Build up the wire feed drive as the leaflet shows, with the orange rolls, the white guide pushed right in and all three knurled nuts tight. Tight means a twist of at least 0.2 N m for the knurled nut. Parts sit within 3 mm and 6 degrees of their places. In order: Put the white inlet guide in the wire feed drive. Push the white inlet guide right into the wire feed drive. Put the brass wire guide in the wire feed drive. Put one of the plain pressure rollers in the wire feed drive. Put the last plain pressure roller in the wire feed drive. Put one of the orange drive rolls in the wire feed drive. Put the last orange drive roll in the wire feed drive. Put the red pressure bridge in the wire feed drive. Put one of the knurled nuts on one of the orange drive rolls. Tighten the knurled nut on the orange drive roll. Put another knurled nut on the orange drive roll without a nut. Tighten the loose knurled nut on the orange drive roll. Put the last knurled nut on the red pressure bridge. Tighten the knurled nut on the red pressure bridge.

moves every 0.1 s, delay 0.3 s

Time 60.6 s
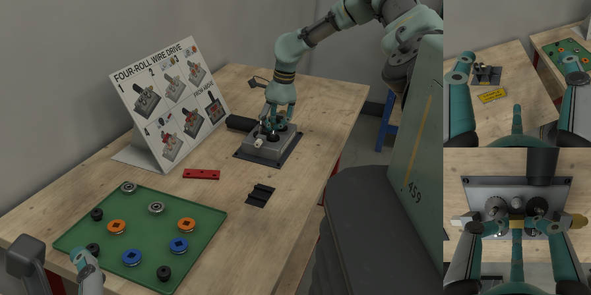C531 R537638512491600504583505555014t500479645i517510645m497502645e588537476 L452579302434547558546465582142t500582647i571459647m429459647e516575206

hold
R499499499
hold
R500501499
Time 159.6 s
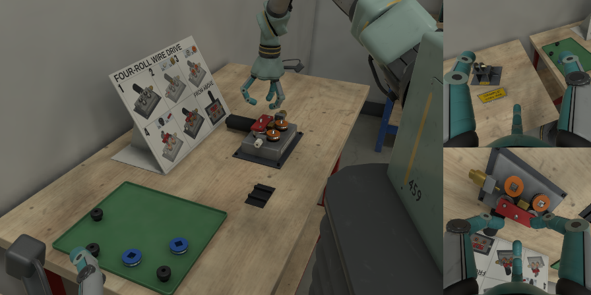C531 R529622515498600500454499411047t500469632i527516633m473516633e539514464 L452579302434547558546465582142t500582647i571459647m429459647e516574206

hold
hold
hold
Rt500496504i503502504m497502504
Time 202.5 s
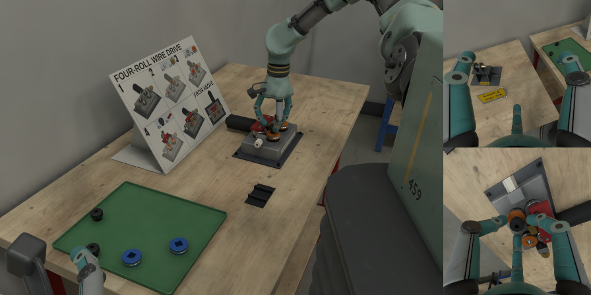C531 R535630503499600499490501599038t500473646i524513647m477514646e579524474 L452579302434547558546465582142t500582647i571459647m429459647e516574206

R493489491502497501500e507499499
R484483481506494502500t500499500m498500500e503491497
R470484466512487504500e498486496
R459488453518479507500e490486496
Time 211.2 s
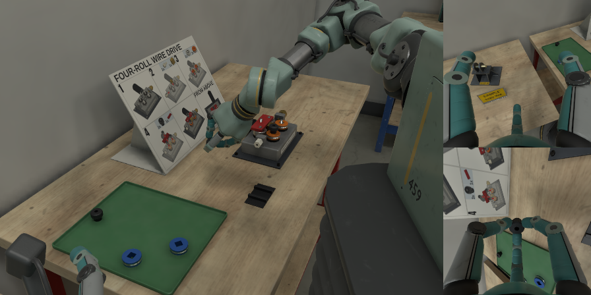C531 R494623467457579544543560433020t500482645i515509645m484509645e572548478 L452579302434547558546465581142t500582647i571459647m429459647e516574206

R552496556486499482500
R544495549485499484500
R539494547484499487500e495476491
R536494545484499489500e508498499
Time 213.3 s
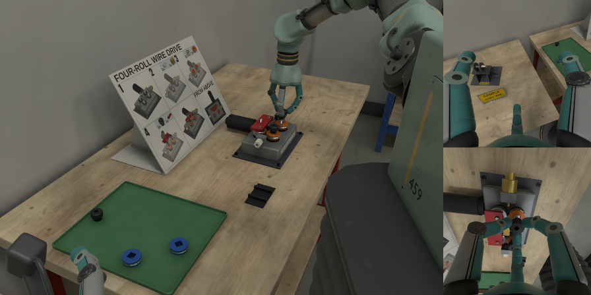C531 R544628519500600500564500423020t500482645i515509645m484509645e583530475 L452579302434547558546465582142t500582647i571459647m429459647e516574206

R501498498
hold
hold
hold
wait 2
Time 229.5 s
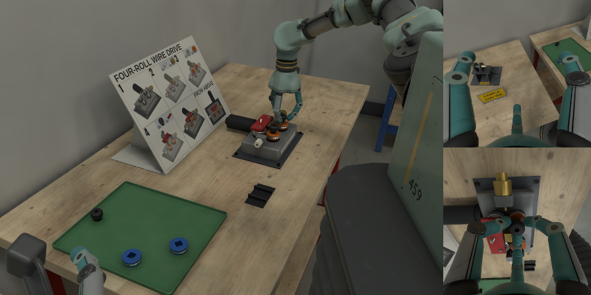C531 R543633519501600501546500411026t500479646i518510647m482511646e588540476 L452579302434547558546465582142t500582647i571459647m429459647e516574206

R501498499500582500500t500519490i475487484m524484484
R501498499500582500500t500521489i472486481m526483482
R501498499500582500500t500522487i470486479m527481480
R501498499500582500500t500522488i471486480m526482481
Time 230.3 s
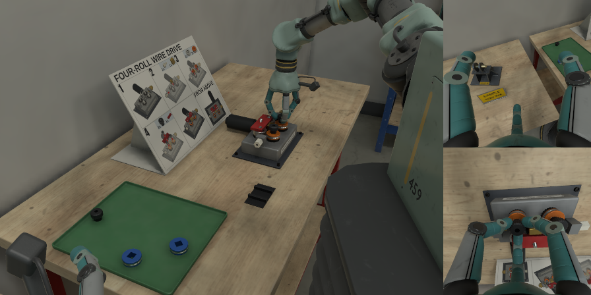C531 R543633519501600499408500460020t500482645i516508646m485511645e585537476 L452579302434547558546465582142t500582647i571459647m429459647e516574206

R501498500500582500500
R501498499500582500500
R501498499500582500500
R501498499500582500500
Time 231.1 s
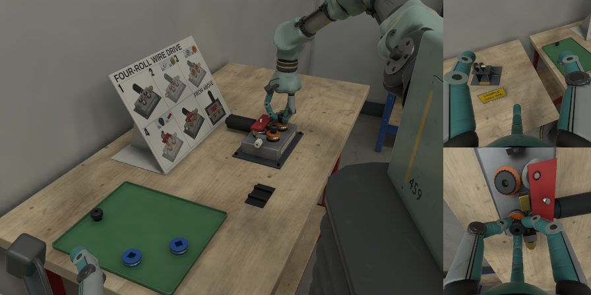C531 R543633519499600499473501596020t500482645i516508645m485510645e582533476 L452579302434547558546465582142t500582647i571459647m429459647e517574206

R501498499500582500500
R501498499500582500500
R502498499500582500500
R502498499500582500500
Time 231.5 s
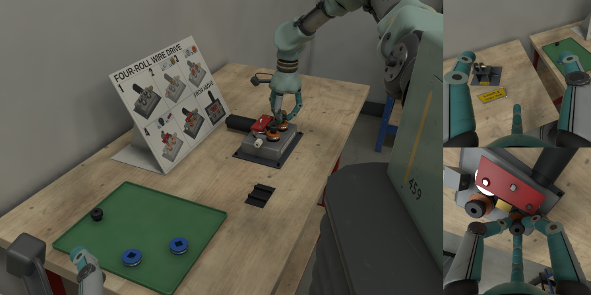C531 R543633519499600500556501583020t500482645i516508645m484510645e579530476 L452579302434547558546465582142t500582647i571459647m429459647e517574206

R502498499500578500500t500516492i478490487m520486487
R501498499500559500500t500506498i492497497m507495497
R501498499500536500500t500499500i501500500m500501500
Rt500498500i502501500m499501500
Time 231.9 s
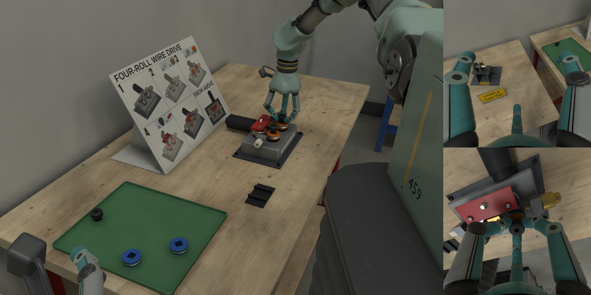C531 R543633519499600501599501512020t500482645i515508645m484509645e574527475 L452579302434547558546465582142t500582647i571459647m429459647e517574206

R501498499500502500500t500497500i503502500m498501500
R501498499500478500500t500497500i503503500m497501500
R501498499500453500500t500494500i505504500m495502500
R501498499500432500500m495502500
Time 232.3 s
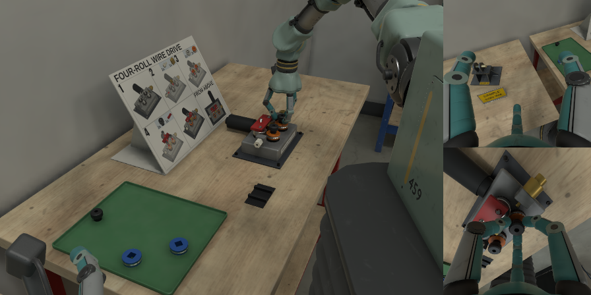C531 R543633519500600501596501472025t500479646i518509646m482511646e571525475 L452579302434547558546465582142t500582647i571459647m429459647e517574206

R502498499500422500500i504502501
R501499499500418500500t500499501
R501499498500417500500
R501499499500416500500
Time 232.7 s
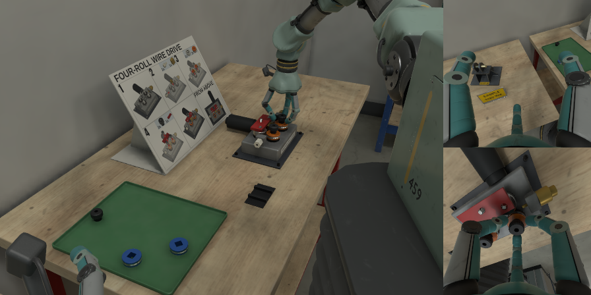C531 R543633519499600501599501517036t500473646i522513646m478513646e574527475 L452579302434547558546465581142t500582647i571459647m429459647e517574206

R501498499500416500500i500501500
R501499499500416501500
R501498499500416501500
R501498499500416501500
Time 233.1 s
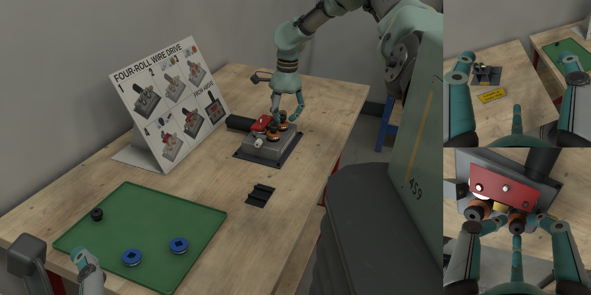C531 R543633519499600500551501586038t500473647i524513647m476513646e579530476 L452579302434547558546465582142t500582647i571459647m429459647e517574206

R501498499500416500500
R501499499500416500500t500499500
R501499499500416500500
R500499499500416500500
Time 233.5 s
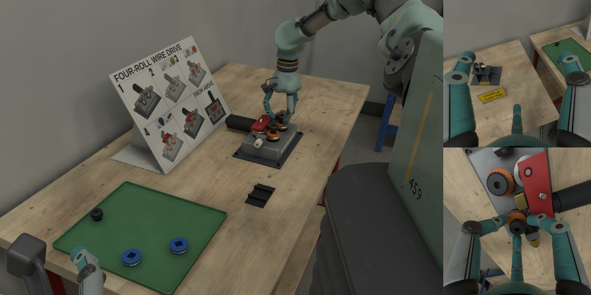C531 R543633519499600499467501594038t500473647i523514647m476513646e582533476 L452579302434547558546465582142t500582647i571459647m429459647e517574206

R501498499500416500500
R501498499500416500500
R501498499500416500500
R501498499500416500500
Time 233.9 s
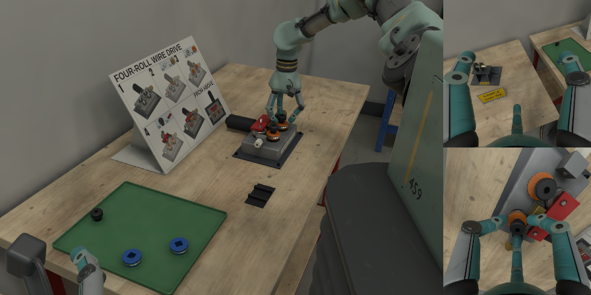C531 R543633519500600498406501535039t500472647i523514647m476513646e584536476 L452579302434547558546465582142t500582647i571459647m429459647e517574206

R501498499500416500500
R501498498500416501500
R501499498500416501500
R501498498500416501500
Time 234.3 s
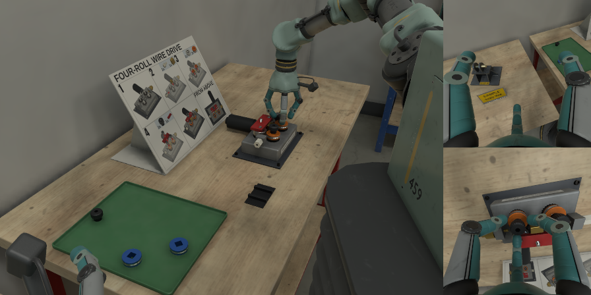C531 R543633519501600499413501450039t500472647i523514647m476513646e585538476 L452579302434547558546465582142t500582647i571459647m429459647e517574206

R501498499500416500500
R501498499501416500500
R501498499501420500500e507509500
R501499499500440500500
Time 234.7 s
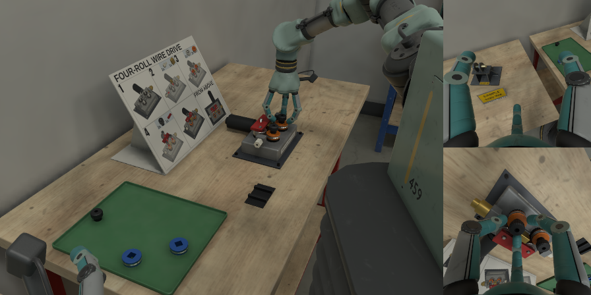C531 R543633519501600500483500401039t500472647i523514647m476513646e587539476 L452579302434547558546465582142t500582647i571459647m429459647e517574206

R501498499500464500500
hold
hold
hold
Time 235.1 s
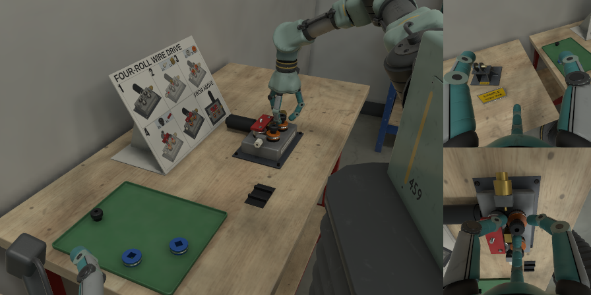C531 R543633519501600501557500418039t500472647i523514647m476513646e589541476 L452579302434547558546465582142t500582647i571459647m429459647e517574206

hold
R501499499500503500500t500505500i496497500m503499501
R501499499500507500500t500506500m508496501
R501499499500510500500i495497500m504498501
R501498499500514500500t500506500i495497500m505497500
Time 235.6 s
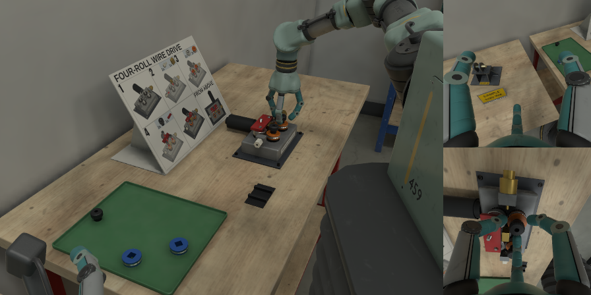C531 R543633519501600501564500423039t500472647i523514647m476513646e589541476 L452579302434547558546465582142t500582647i571459647m429459647e516574206

R501498499500532500500t500504499i496498499m504497498
R501498499500552500500t500512495i486492493m516491492
R501498499500569500500t500517492i480488488m522487487
R501498499501578500500t500515493i482490490m519488489
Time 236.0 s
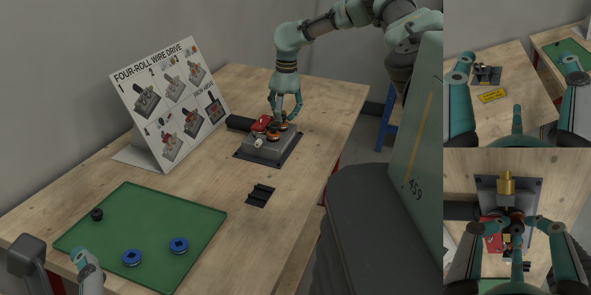C531 R543633519501600501557500418027t500478647i519511647m481511647e589541476 L452579302434547558546465582142t500582647i571459647m429459647e516574206

R501498499501582500500t500515493i482491490m519487489
R501497499501583500500t500516492i480490489m519486488
R501497499500583500500t500515492i481491489
R501497500500583500500t500515493i482491490m518487489
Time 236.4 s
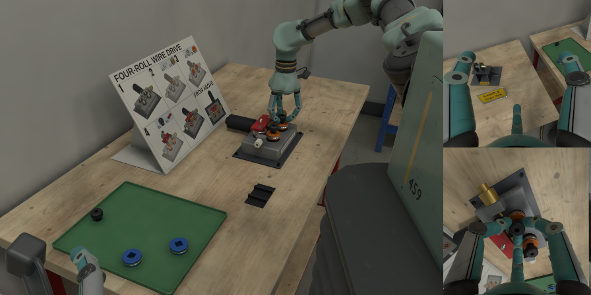C531 R543633519501600500501500400022t500481646i517509646m484511646e588540476 L452579302434547558546465582142t500582647i571459647m429459647e516574206

R501497500500583500500
R501497499500583500500
R501497499500583500500
R501497499500583500500
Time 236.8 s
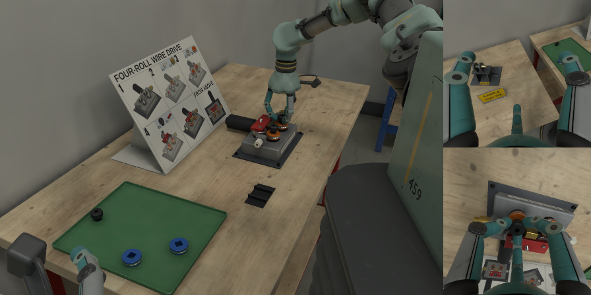C531 R543633519501600499424501435021t500481646i516509646m484510646e586538476 L452579302434547558546465582142t500582647i571459647m429459647e517574206

R501497500500583500500
R502497499501579500500
R502497499501559500500
R502497499500536500500t500514493i483491491m517488490
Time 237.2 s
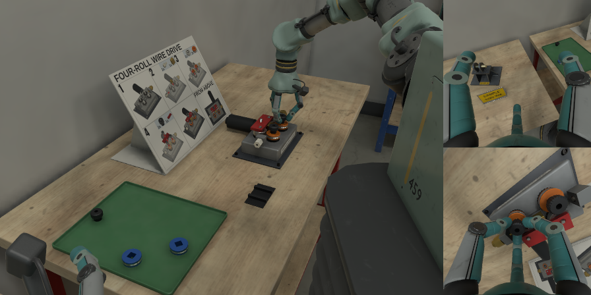C531 R543633519501600498401501515021t500481646i516509646m484510646e584536476 L452579302434547558546465582142t500582647i571459647m429459647e517574206

hold
Rt500512495i486493493m514489492
Rt500513494i483493491m515488491
Rt500514493m516488490
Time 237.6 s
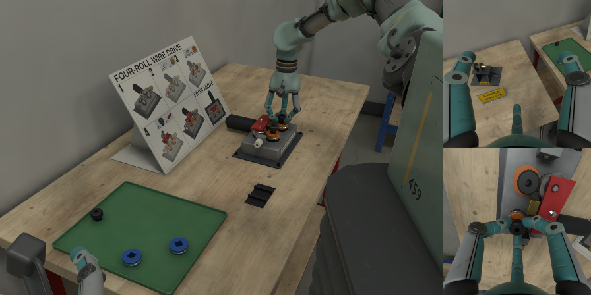C531 R543633519500600499433501575022t500481646i517509646m484510646e583534476 L452579302434547558546465582142t500582647i571459647m429459647e517574206

R501497499501502500500m515488491
R501497499501509500500
R501497499501519500500
R501497499500526500500
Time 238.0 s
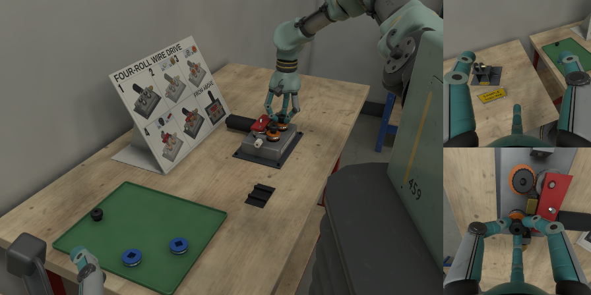C531 R543633519499600498437501578022t500481646i517508646m484510646e583534476 L452579302434547558546465582142t500582647i571459647m429459647e517574206

R501497499500530500500i482493490m515487490
R501497499500532500500
R502497499500532500500
R502497499500533500500m515485490
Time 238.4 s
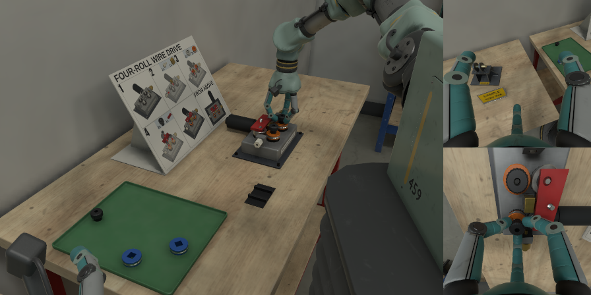C531 R543633519499600499449500586022t500481646i517508646m484511646e582533476 L452579302434547558546465582142t500582647i571459647m429459647e517574206

R501497499500533500500i480494490
R501497499500533500500t500515492i479495489m515484489e499500500
R501497499500533500500i478495489
R501497499501532500500i478496490m513483490
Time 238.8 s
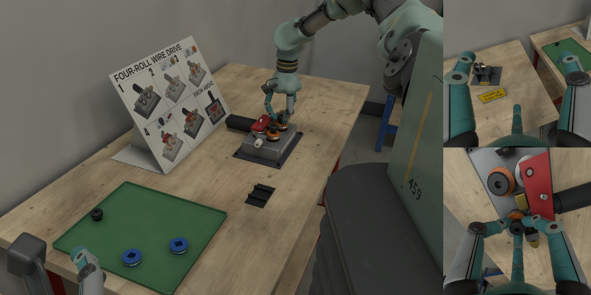C531 R543633519499600499479501598022t500481646i518507646m485511646e581532476 L452579302434547558546465582142t500582647i571459647m429459647e517574206

R501497499501531500500i477496489m514481489
R501497499501526500500t501516492i475497488m514480488
R501497499500521501500m514479488
R501497499500516501500
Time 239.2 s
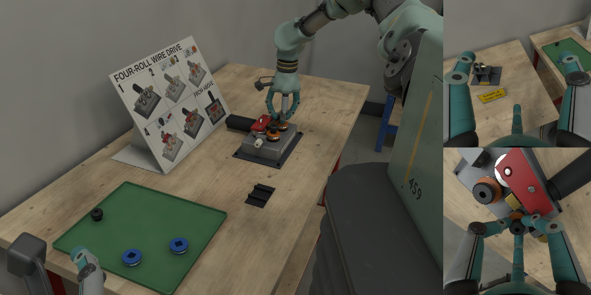C531 R543633519499600499513501599021t500481646i518506646m486512646e581532476 L452579302434547558546465582142t500582647i571459647m429459647e517574206

R501497499500513501500t501516492i474499488m513478488
R501498499500497500500
hold
Rt501516492i474501488m512477488
